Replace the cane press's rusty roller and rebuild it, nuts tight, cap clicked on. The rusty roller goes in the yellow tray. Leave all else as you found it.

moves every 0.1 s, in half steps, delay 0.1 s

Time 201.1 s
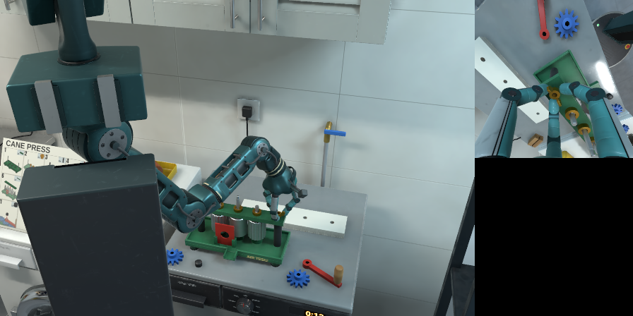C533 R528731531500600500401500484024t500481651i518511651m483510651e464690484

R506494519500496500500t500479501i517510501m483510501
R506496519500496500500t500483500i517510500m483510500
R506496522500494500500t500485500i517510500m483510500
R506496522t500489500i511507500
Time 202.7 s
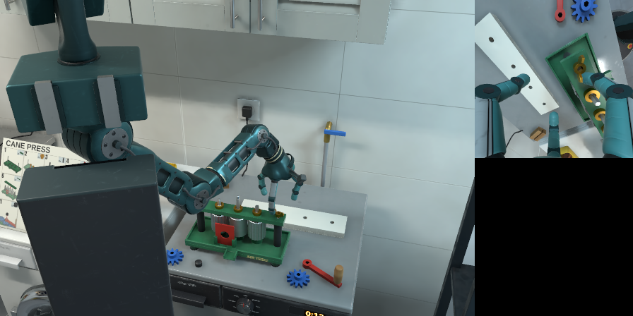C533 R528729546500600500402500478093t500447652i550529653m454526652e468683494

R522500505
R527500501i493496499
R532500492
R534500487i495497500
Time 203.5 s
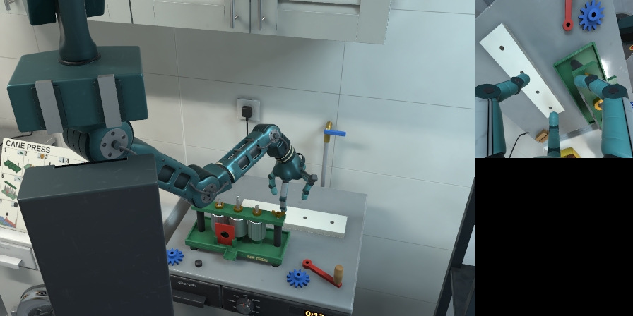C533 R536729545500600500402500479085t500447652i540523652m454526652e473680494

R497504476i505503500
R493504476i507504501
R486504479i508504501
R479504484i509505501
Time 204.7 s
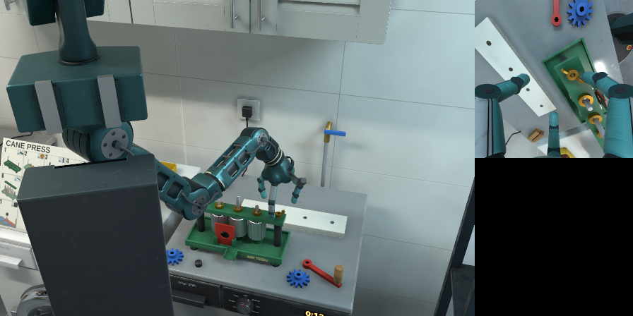C533 R527729543500600500402500478095t500447652i552530652m454526652e466685491

R505500521i494497500
R509500521i493496500
R514500517i493496501
R518498512i492495501
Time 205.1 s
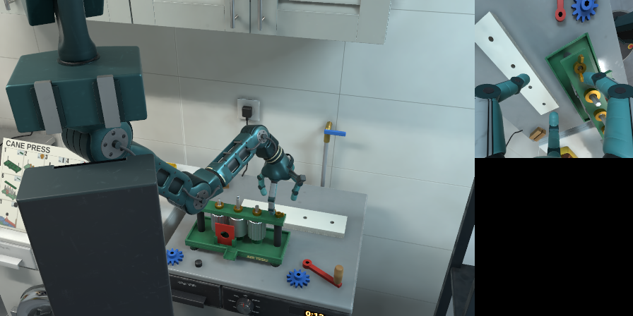C533 R528729547500600500402500478093t500447652i550529652m454526652e468683494

R524500506i492495501
R527500501i492495500
R532500492i493496500
R527500488
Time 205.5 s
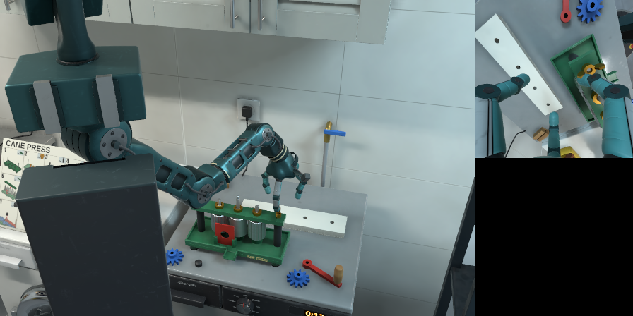C533 R532729548500600500402500479088t500447652i544525653m454526652e471680496

R525500484
R519502478i501500500
R512502474i503502500
R505502473i505503500
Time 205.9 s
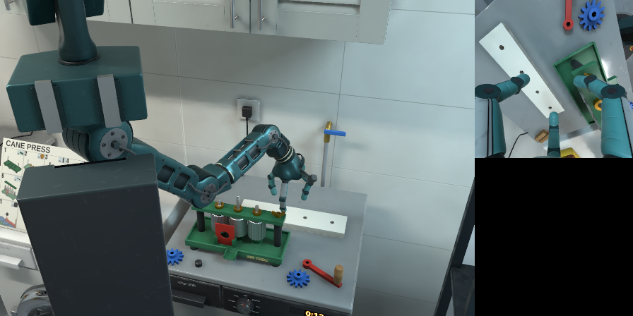C533 R536729545500600500402500479085t500447652i540523653m454526652e472680495

R497504476i506503500
R492504477i507504500
R486504479i508505500
R480504482i509505500
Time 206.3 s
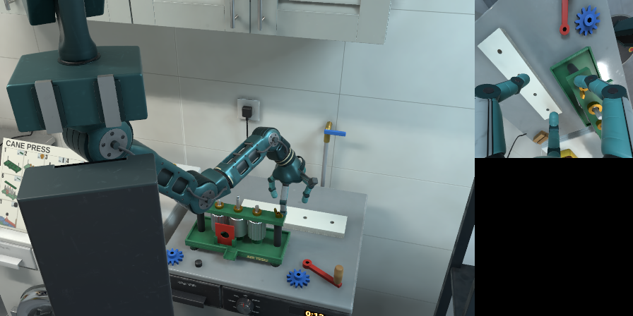C533 R535729542500600500402500478086t500447652i541524652m454526652e472682492

R475504487i509505500
R471504495i508505500
R473502504
R474500511
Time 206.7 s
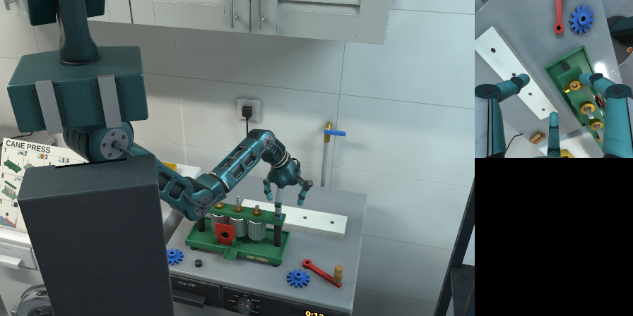C533 R530730540500600500402500478093t500447652i550529652m454526652e468686490

R479500514i501500500
R483500518i499499500
R489500519i497498500
R497500521i496497500
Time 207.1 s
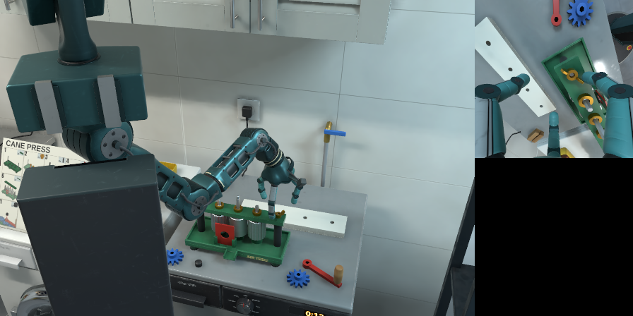C533 R527730543500600500402500478094t500447652i552530652m454526652e466686491

R505500521i494497500
R509500521i493496500
R514500517i493496500
R518498512i492495500
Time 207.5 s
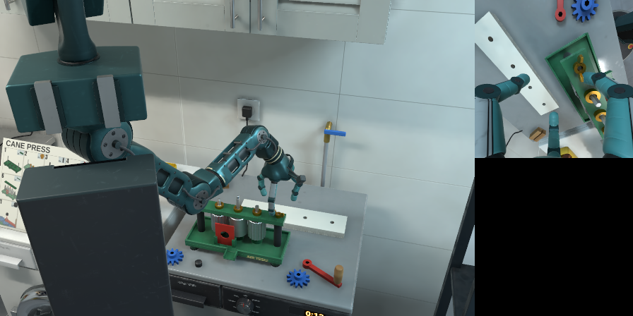C533 R528730546500600500402500478093t500447652i551529652m454526652e467684494

Ri492495500
R508498502i492495500
hold
hold
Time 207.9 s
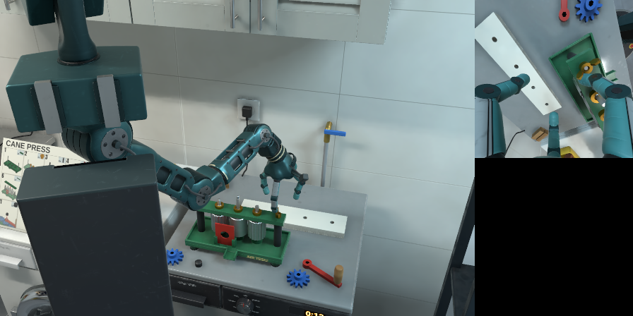C533 R530730548500600500402500478090t500447652i546527652m454526652e469682495

hold
R512500500
R521502500
R525500496
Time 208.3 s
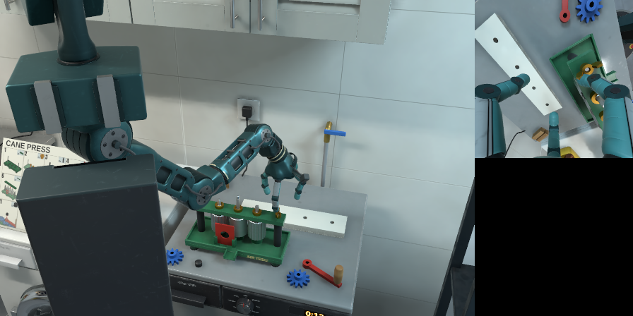C533 R531730548500600500402500478088t500447652i544526652m454526652e469681495

R526500489i498499500
R525500484
R518502480i502501500
R511504476i503502500
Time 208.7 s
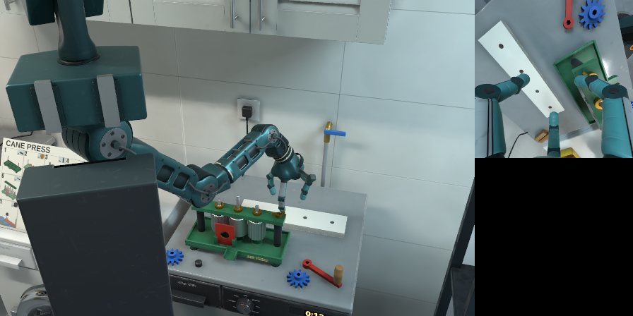C533 R535729546500600500402500479086t500447652i541523652m454526652e472680495

R505504473i505503500
R498504474i506503500
R492504477i507504500
R485504481i508504500
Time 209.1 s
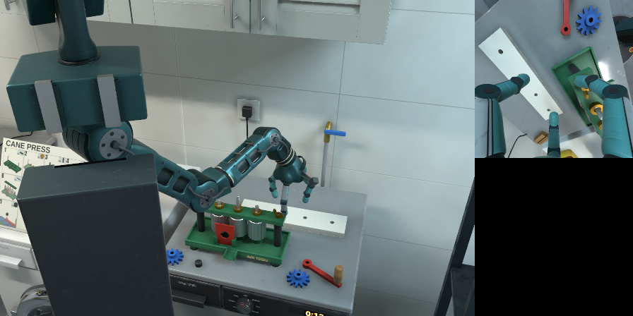C533 R536729542501600500402500478086t500447652i542524652m454526652e472682492

R481502485i508505500
R475502491i508504500
R471502498i506504500
R472500505
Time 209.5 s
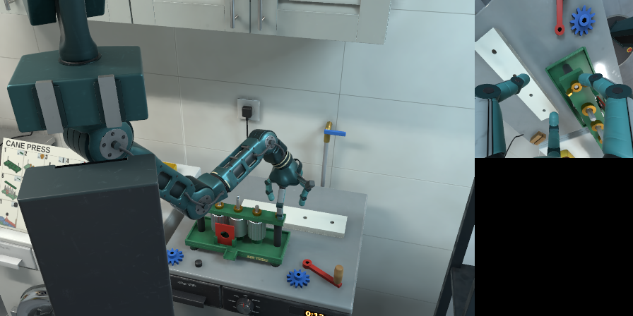C533 R532730540500600500402500478092t500447652i548528652m454526652e468685490

R474500511
R480500516i500500501
R485500519
R491500520i497498501
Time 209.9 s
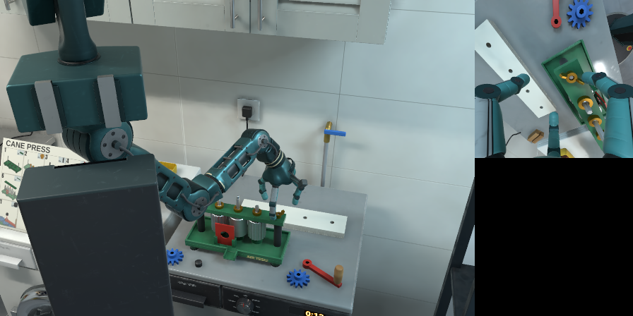C533 R528730542500600500402500478094t500447652i552530652m454526652e467686490

R496500520i495497500
R502500522i494496500
R507500520i493496500
R514500517i492496500
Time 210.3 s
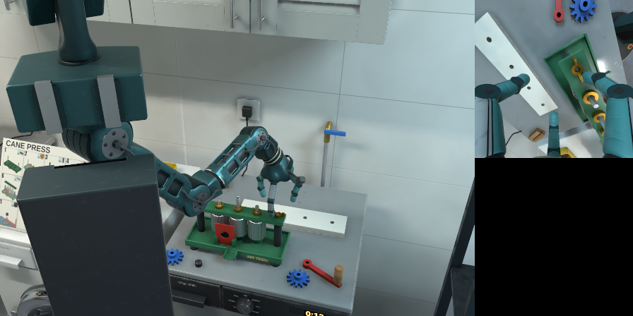C533 R527730546500600500402500478094t500447652i551530653m454526652e467684493

R520498513i492495500
R524498506i492495499
R527500501i492495499
R531500494
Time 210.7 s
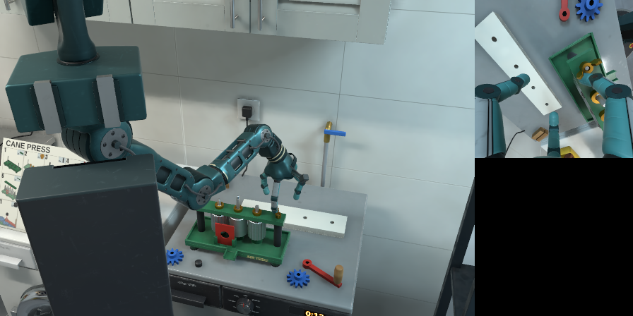C533 R530730548500600500402500479090t500447652i546526652m454526652e469681495

R529500489
R525500484
R519502478i500500501
R511502476i502501501
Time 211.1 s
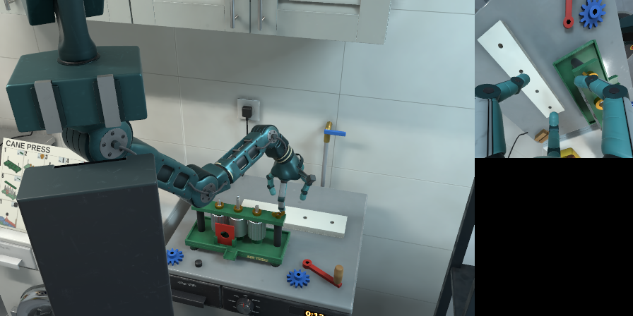C533 R535730546500600500402500479085t500447652i540523652m454526652e472680495

R505502473i504502501
R498502474i506503501
R493504476i507504501
R486504479i508505500
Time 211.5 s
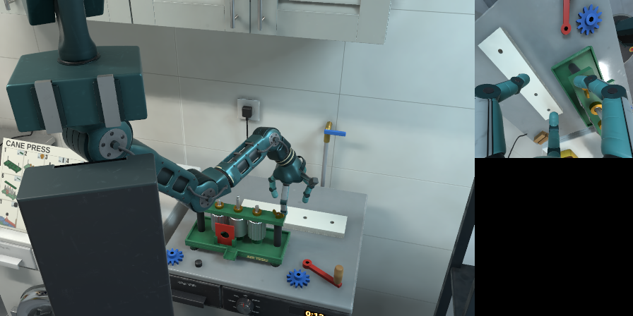C533 R536730542500600500402500478085t500447652i540523652m454526652e472681493

R482504483i509505500
R476504489i509505500
R471504495i508505500
R471502503i506503500
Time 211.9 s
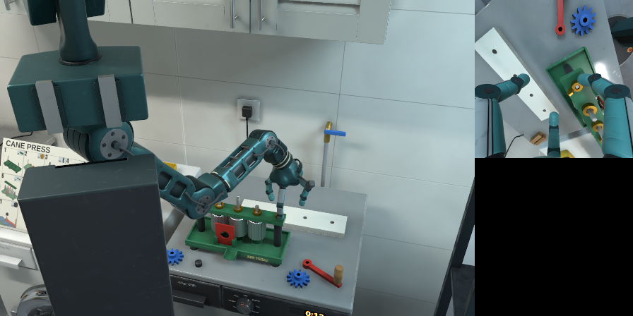C533 R532730540500600500402500478090t500447652i547527653m454526652e469684490

R475500509
R480500516
R483500518i499499500
R491500520i497498500
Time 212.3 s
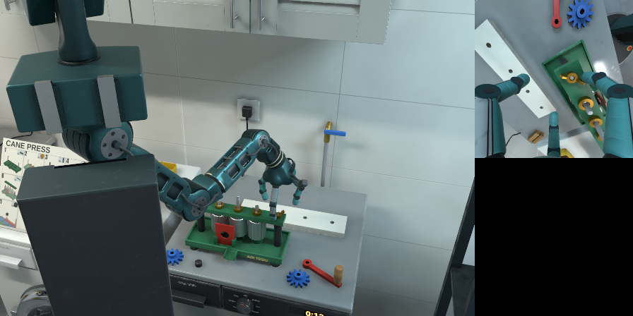C533 R527730542500600500402500478095t500447652i553530653m454526652e466686491

R499498522i495497500
R505498523i494497499
R510500524i493496499
R514500521i492495499
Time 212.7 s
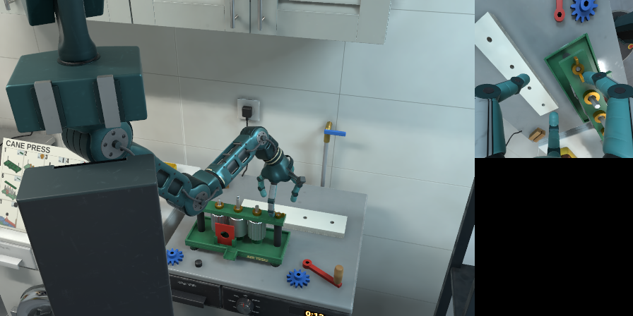C533 R528730546500600500402500478094t500447652i552530652m454526652e468683494

R515498518i491495500
R511498513i490494500
R511498508i488493500
Ri486492500
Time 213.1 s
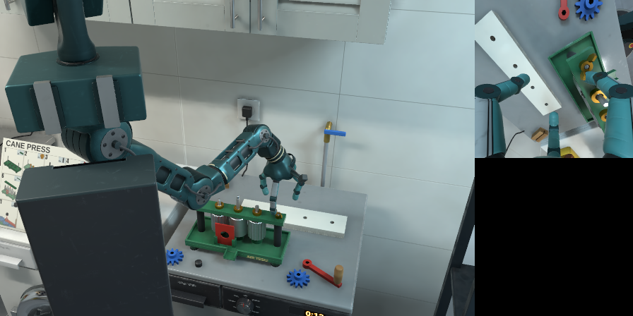C533 R529731548500600499402500479095t500447652i553531652m454526652e469681496

Ri485491500
Ri484491500
Ri483490500
Ri482490499
